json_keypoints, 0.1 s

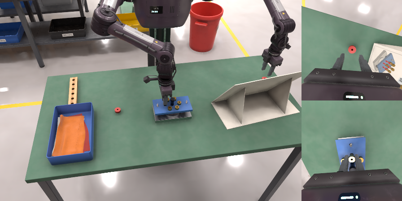R 447 -2 966, 0 1 -100, -99 -11 0, 19. L 206 606 935, 0 0 -100, 96 28 0, 46. Base. Camera 1329 -88 1872, -70 1 -72, 3 100 -1
{"right": {"points": [447.0, -3.2, 1085.8, 466.7, -0.3, 965.8, 427.6, -4.6, 965.7]}, "left": {"points": [206.1, 606.8, 1054.6, 237.3, 615.5, 934.5, 174.3, 597.3, 934.7]}, "base": [0.0, 0.0, 0.000]}

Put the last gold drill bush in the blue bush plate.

{"right": {"points": [447.2, -3.3, 1081.1, 457.5, -1.5, 961.1, 437.4, -3.7, 961.1]}, "left": {"points": [206.2, 606.5, 1054.6, 237.3, 615.3, 934.5, 174.3, 597.1, 934.7]}, "base": [-0.2, 0.1, -0.001]}
